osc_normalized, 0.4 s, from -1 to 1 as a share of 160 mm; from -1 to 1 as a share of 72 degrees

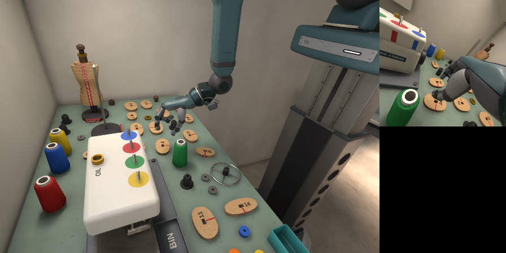R 559 -117 111, 34 8 -94, 84 -47 26, 23, tips 15 20 124, 16 72 125, 6 43 74. Base. Camera 721 400 478, -37 -76 -54, -92 39 7

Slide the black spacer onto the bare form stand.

[0.603, -0.321, -0.101, 0.112, 0.072, -0.116, 0.50, 0.000, 0.000, 0.000, 0.000, 0.000, 0.000, 0.000, 0.000, 0.000, 0.000, 0.000, 0.000]
